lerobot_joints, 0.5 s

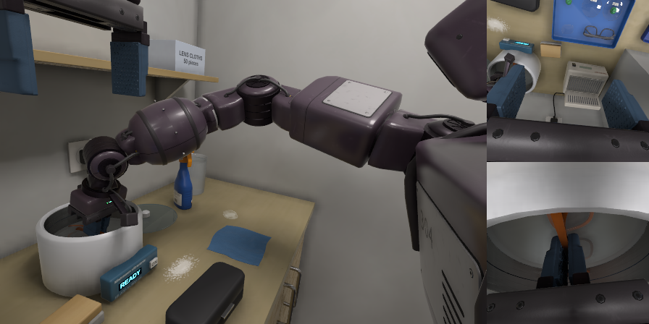R joints 111 40 -105 76 -86 59 -120, 767 -70 96, 26 -1 -97, 0 100 -1, 6. L joints 127 67 -74 110 -58 98 -105, 520 120 410, 0 0 -100, 0 100 0, 94. Torso joints 190. Camera 294 287 415, 36 -90 -26, -92 -39 9
{"right_j1.pos": 111.2, "right_j2.pos": 39.6, "right_j3.pos": -104.5, "right_j4.pos": 76.2, "right_j5.pos": -85.5, "right_j6.pos": 58.5, "right_j7.pos": -119.6, "right_grip.pos": 6, "left_j1.pos": 126.9, "left_j2.pos": 66.9, "left_j3.pos": -74.1, "left_j4.pos": 110.4, "left_j5.pos": -57.9, "left_j6.pos": 98.4, "left_j7.pos": -105.4, "left_grip.pos": 100, "t1.pos": 189.9}

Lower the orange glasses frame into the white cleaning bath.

{"right_j1.pos": 110.7, "right_j2.pos": 39.2, "right_j3.pos": -104.6, "right_j4.pos": 75.9, "right_j5.pos": -85.7, "right_j6.pos": 58.3, "right_j7.pos": -119.6, "right_grip.pos": 0, "left_j1.pos": 126.8, "left_j2.pos": 66.9, "left_j3.pos": -74.1, "left_j4.pos": 110.4, "left_j5.pos": -57.9, "left_j6.pos": 98.4, "left_j7.pos": -105.5, "left_grip.pos": 100, "t1.pos": 189.8}
